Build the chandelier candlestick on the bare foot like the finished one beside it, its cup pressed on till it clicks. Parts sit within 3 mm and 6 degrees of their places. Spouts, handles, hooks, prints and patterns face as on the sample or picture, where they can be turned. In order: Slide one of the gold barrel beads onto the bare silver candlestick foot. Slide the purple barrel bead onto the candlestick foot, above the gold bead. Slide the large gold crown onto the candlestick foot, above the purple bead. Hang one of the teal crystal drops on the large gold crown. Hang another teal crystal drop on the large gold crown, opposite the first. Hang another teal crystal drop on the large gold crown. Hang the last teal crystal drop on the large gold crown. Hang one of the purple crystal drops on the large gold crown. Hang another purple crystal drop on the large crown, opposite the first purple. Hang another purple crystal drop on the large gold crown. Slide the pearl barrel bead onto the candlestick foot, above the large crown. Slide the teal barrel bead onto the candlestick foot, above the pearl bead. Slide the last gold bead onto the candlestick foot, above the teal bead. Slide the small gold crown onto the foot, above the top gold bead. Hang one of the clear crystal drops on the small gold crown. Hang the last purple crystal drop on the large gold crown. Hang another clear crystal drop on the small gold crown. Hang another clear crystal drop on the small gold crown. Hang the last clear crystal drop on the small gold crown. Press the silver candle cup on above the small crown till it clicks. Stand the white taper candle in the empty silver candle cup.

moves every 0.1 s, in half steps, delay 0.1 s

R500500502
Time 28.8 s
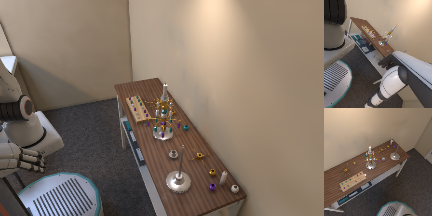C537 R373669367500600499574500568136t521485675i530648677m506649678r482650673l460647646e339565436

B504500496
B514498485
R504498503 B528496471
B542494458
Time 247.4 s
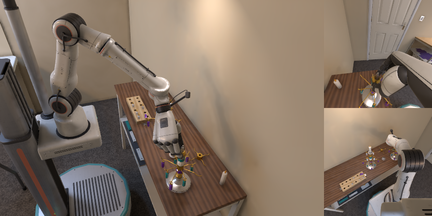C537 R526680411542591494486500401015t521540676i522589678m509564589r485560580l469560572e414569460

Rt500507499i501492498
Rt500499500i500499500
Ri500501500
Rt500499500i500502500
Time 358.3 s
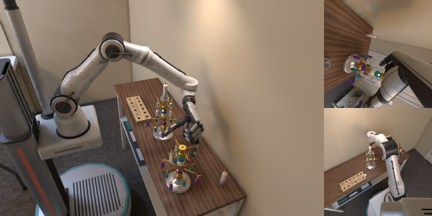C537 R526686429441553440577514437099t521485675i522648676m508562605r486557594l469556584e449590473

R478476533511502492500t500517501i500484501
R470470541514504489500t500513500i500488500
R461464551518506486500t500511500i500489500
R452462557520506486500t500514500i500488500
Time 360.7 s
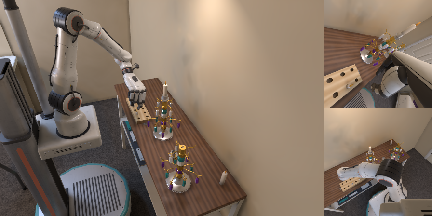C537 R464701522486597478575495433018t521538676i522594678m509562606r486557594l470556585e404569487

R495542556504494499500
R498534541504496497500i501500500
R499520525504496499500
R500508512
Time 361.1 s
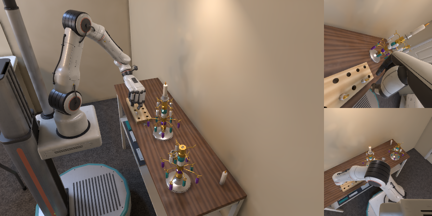C537 R463709533488597478577495437019t521538676i523594678m508562606r486557594l470556585e407574499

R501502504m499500500
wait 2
Rm499500500
hold
Ri500501500m499500500
Ri501501500m499500500
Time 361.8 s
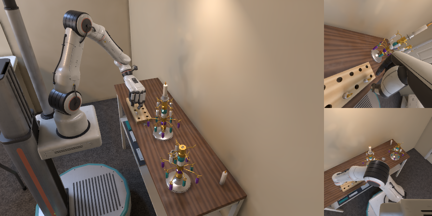C537 R464710534488597479578496437019t521538676i524594678m506562606r486557594l470556585e408575500

hold
Ri501501500m499500500
R501498496i501501500m499500500
Rm499500500
Ri501500500m499500500
Rm499500500
hold
Rt508504501i506497500m499498490r500498492l501499494
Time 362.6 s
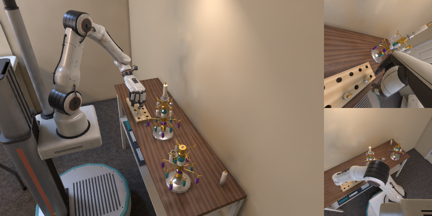C537 R464710534488597479578496437019t521538676i527594678m505562606r486557594l470556585e408575500

Rm500498490
Ri504498500m501498491r500498493l501498494
Ri500499500m502497493r500498495
Rt501500500i499500500
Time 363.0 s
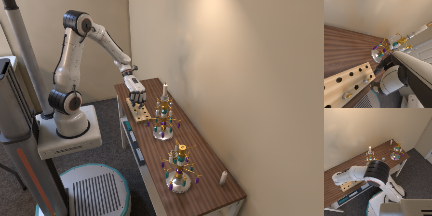C537 R464710534488597479578496437013t529542677i532592678m505560595r486555586l470554578e408575500

Ri499500500m501498496
Ri499500500
hold
Rm501500500
Ri499500500
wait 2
R500502498
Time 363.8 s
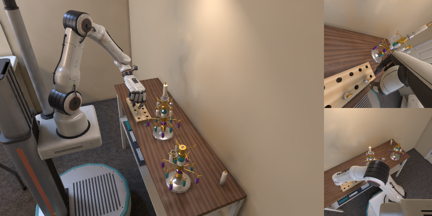C537 R464710534488597479578496437011t530542677i530592678m507557591r486554584l470553577e408575500

R500508498
R500518498
R500528498
R499534496
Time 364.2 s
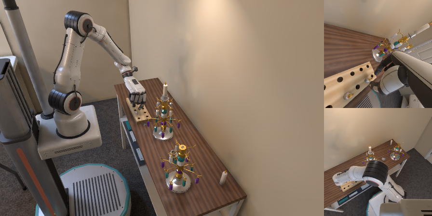C537 R464713534488597479578496437011t530542677i530592678m507557591r486554584l470553577e408576501

R500538498
R500534498
R500526498
R499514496
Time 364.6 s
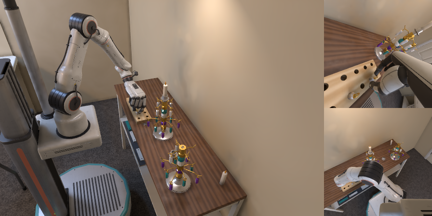C537 R464721534488597479578496437011t530542677i530592678m507557591r486554584l470553577e411579506

R500506498
hold
R500500498
hold
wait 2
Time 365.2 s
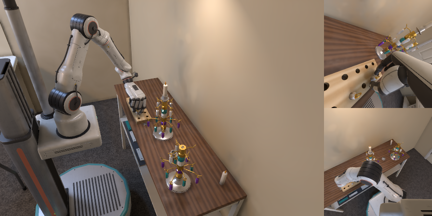C537 R464722534488597479578496437011t530542677i530592678m507557591r486554584l470553577e412580507

Rt500509500i500491500
hold
hold
hold
Ri500498500
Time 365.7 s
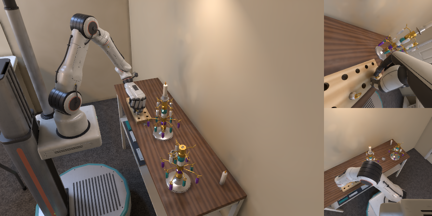C537 R464722534488597479578496437000t530550677i530584678m507557591r486554584l470553577e412580507

Rt499502499i500497499
Rt499503499i500496499
Rt499504498i500496498
hold
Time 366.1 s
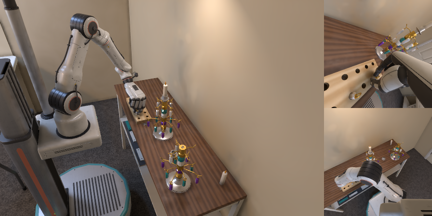C537 R464722534488597479578496437000t529550677i530582678m507557591r486554584l470553577e412580507

Rt500505498
hold
hold
R500496498
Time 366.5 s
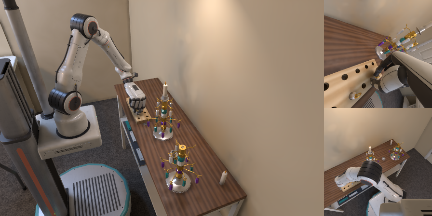C537 R464722534488597479578496437000t529551676i530583678m507557591r486554584l470553577e412580507

R500492498
R500484498
R500478498
R500470498
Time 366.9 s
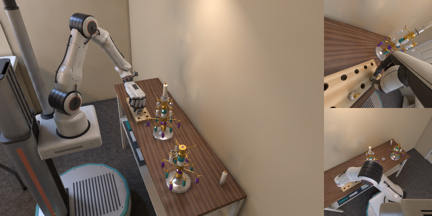C537 R464720534488597479578496437000t529551676i530583678m507557591r486554584l470553577e411579506

R499466496
R502462489
R504460479500500498500
R505456466502500498500
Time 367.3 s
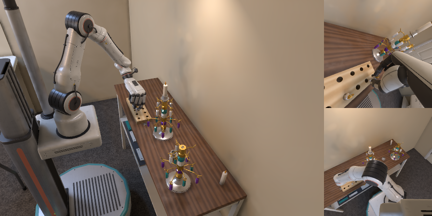C537 R464713533488597479578496437000t529551676i530583678m507557591r486554584l470553577e409576502

R507454454
R510452441502502500500
R513454434502502498500
R516452427504502497500
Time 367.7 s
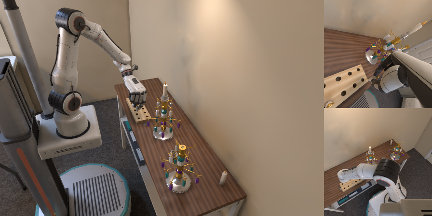C537 R466703522489598481577496436000t529551676i530583678m507557591r486554584l470553577e405570490

R516452421
R519452416502500498500
R523454414502500498500
R525456413502500498500
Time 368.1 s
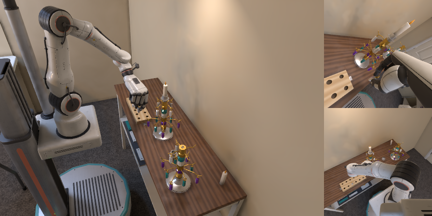C537 R470693505490598485577498436000t529551676i530583678m507557591r486554584l470553577e396566473

R531456414502500498500
R536458415
R540462416500500498500
R547466419502500498500
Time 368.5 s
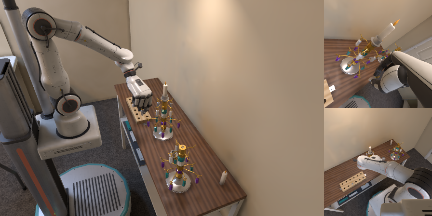C537 R477684487491599487577499436000t529551676i530583678m507557591r486554584l470553577e385565461

R555468421502498498500
R560472426
R565476429498498498500
R572478432498498500500
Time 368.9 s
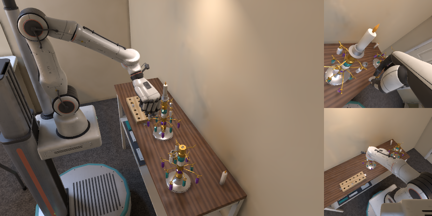C537 R489677470491599489578500437000t529551676i530583678m507557591r486554584l470553577e381565460

R576480433500498500500
R580484434500498500500
R580488434498498500500
R583490436498498500500
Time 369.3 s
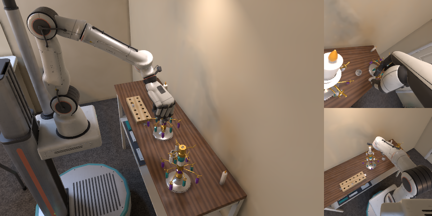C537 R505673456489599490579503438000t529551676i530583678m507557591r486554584l470553577e389565464

R583492436498498500500
R581494436498498500500
R580498434498500500500
R576502435500500500500
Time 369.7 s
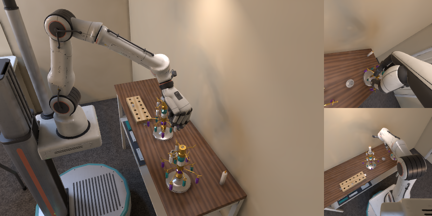C537 R523672442486598490579505439000t529551676i530583678m507557591r486554584l470553577e405566464

R575506436500500500500
R566510435500502500500
R558514435
R544516438500502498500
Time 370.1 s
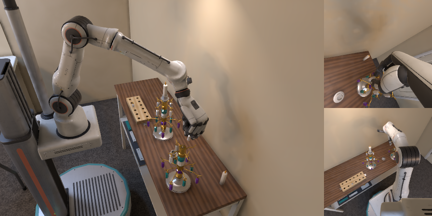C537 R537674428483598491579507439000t529551676i530583678m507557591r486554584l470553577e421571461

R534516446500502498500
R521512463498502498500
R510508480
R502502491
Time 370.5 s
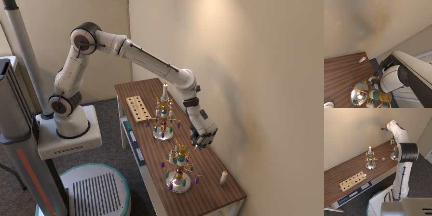C537 R544677418483598491578508438000t529551676i530583678m507557591r486554584l470553577e430575457

R500500498500500498500
hold
hold
hold
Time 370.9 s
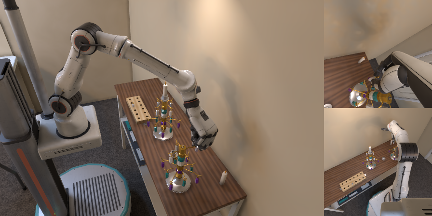C537 R544677417484598491578507437000t529551676i530583678m507557591r486554584l470553577e430576456

hold
hold
hold
R496496503
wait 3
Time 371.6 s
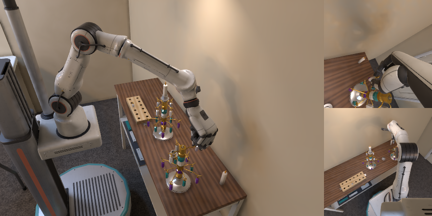C537 R544677417484598491578507438000t529551676i530583678m507557591r486554584l470553577e430575456

R496500499
R494500499
R489500498502500500500
R485500495504500501500
R480502492504500501500
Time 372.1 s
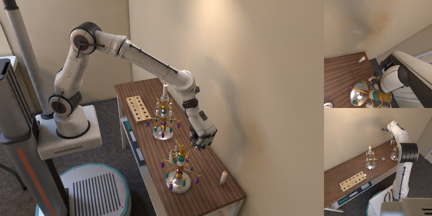C537 R543677417484598491578508438000t529551676i530583678m507557591r486554584l470553577e429575456

R480506492
R480510494502500500500
R483510495
R487508495
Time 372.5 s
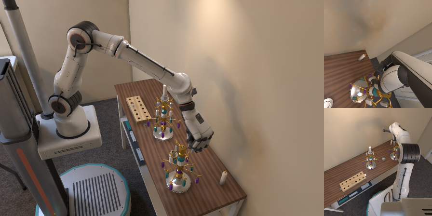C537 R539679416483598493578509438000t529551676i530583678m507557591r486554584l470553577e427574456

R491506498
R496502499
R496500501
hold
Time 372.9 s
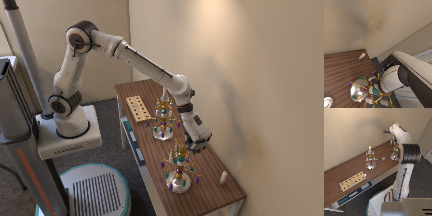C537 R538681415483598493578509438000t529551676i530583678m507557591r486554584l470553577e426574455

hold
hold
Rt506487500i499509500
Rt510480499
Rt510480498i498509500
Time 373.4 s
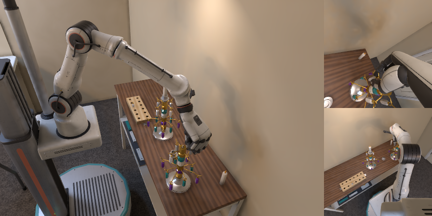C537 R538681415483598493578509438000t530550676i530584677m507557591r486554584l470553577e426574455

Rt499496500i500509500
Rt494506501i501505500
Rt492509502i501502500
hold
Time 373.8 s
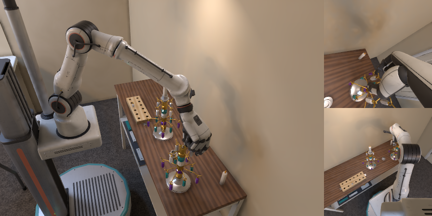C537 R538681415483598493578509438020t534536676i529596678m507557591r486554584l470553577e426574455

Rt498503501
hold
hold
hold
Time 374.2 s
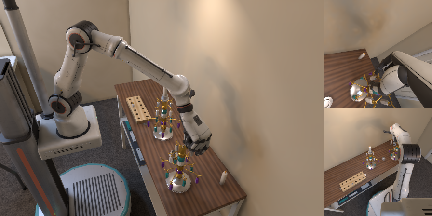C537 R538681415483598493578509438014t530542677i530595677m507557591r486554584l470553577e426574455

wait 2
R500496502
R504492507
R508488511
R511482512
R511480516
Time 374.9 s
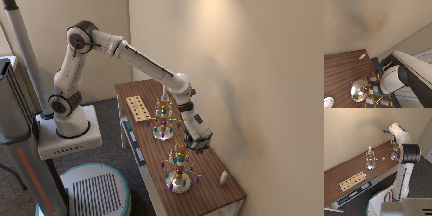C537 R539680416483598493578509438013t530542677i530595677m507557591r486554584l470553577e427574456

R507482525
R501488536
R487492548500502498500
R472496555
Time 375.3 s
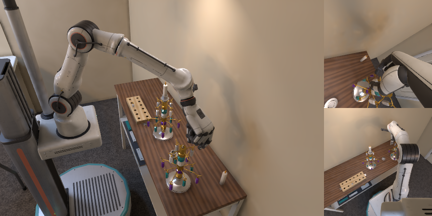C537 R541676422483598494578509438013t530542677i530595677m507557591r486554584l470553577e427574457

R456498562502502498500
R442500565502504498500
R428502568499506496500
R421502571499506496500
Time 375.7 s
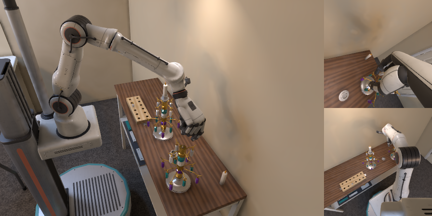C537 R532676435486599494577507436013t530542677i530595677m507557591r486554584l470553577e418570462

R411502574500506498500
R407504574500506500500
R403506575500506500500
R402508577500506498500
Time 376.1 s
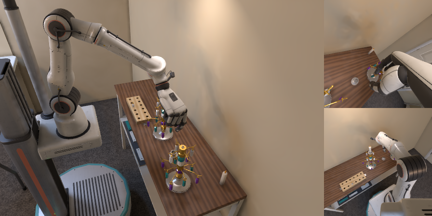C537 R514677451489599493574503433013t530542677i530595677m507557591r486554584l470553577e401566465

R400510582500506498500
R401512586500504500500
R408514588498504502500
R413516593
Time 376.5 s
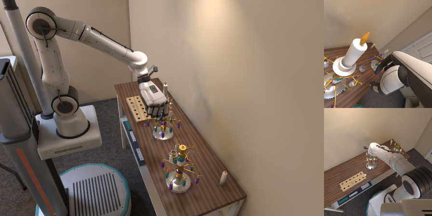C537 R494679468493599492571499430013t530542677i530595677m507557591r486554584l470553577e386565463

R423520600499500504500
R429524602499500504500
R437526609499498504500
R445528611497498507500
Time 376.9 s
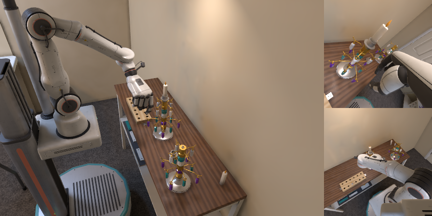C537 R476683490494599489570496429013t530542677i530595677m507557591r486554584l470553577e386565462

R451532616497496507500
R457536619497494507500
R463536618500494508500
R469536615500494508500
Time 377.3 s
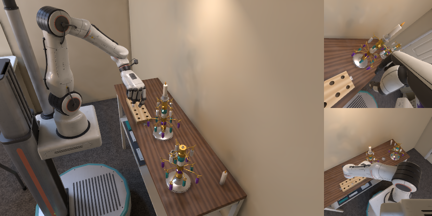C537 R465690514493599484572494431013t530542677i530595677m507557591r486554584l470553577e396566475

R473538606499494506500
R474540603499494506500
R478540592499496504500
R482540581499496504500
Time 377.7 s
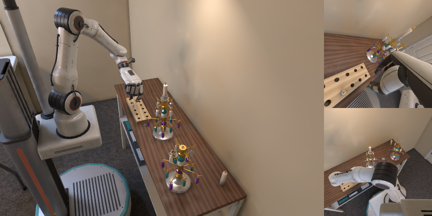C537 R459698538490598481575495435013t530542677i530595677m507557591r486554584l470553577e403572495

R485544566501496504500
R490544549501496504500
R494544532
R497542517
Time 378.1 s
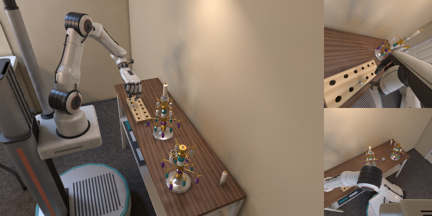C537 R455707552489597478577494437013t530542677i530595677m507557591r486554584l470553577e406579509

R499540504
R500536500
R500534500
R500530498
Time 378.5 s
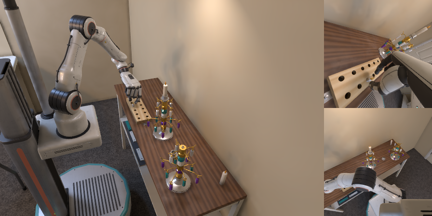C537 R455716555489597479578495437013t530542677i530595677m507557591r486554584l470553577e407584515

R500522498
R500514498
R500508498
hold
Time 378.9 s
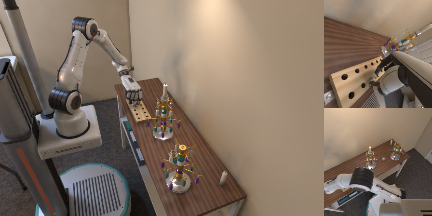C537 R455722555488597479577496437013t530542677i530595677m507557591r486554584l470553577e408586518

R500500498
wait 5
R501498496
hold
hold
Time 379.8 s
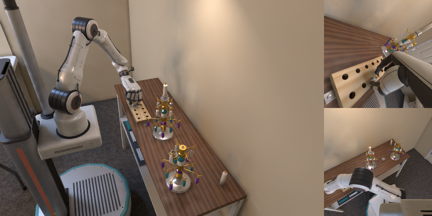C537 R455722555488597479578496437013t530542677i530595677m507557591r486554584l470553577e409586518

hold
Rt499509500i500491501
hold
Ri500491501
Ri500494500
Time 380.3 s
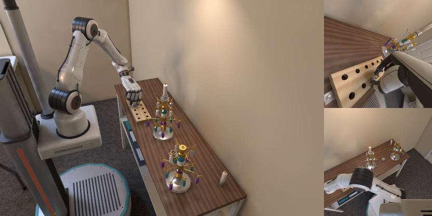C537 R455722555488597479578496437004t529548678i530589679m507557591r486554584l470553577e409586518

hold
Ri500497499
Rt500501499
Rt500502499i500497498
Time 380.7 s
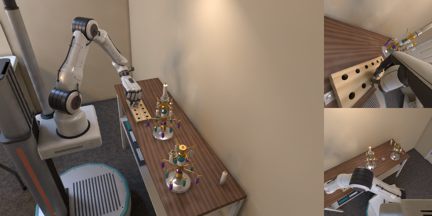C537 R455722555488597479578496437000t529550678i530584679m507557591r486554584l470553577e409586518

Rt500503498i500496498
Rt500504499
hold
Rt500505499i501497500
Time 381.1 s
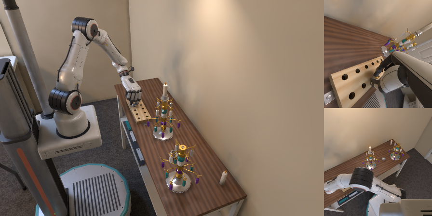C537 R455722555488597479578496437000t529550677i530582677m507557591r486554584l470553577e409586518

hold
R500496498
R500492498
R499484496
